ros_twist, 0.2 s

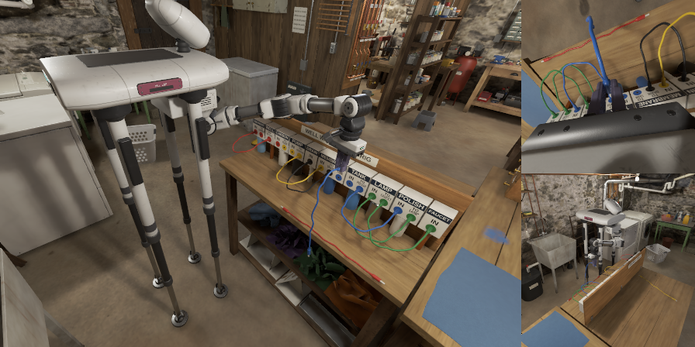R 413 -612 1149, 1 -1 -100, 12 99 -1, 11. Base. Camera -282 -943 1625, 55 59 -59, 75 -66 4

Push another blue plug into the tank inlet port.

twist: {linear: {x: 0.052, y: 0.044, z: -0.224}, angular: {x: -0.04, y: -0.57, z: 0.25}}
gripper: {position: 0.000}
cmd_vel: {linear: {x: 0.000, y: 0.000}, angular: {z: 0.00}}
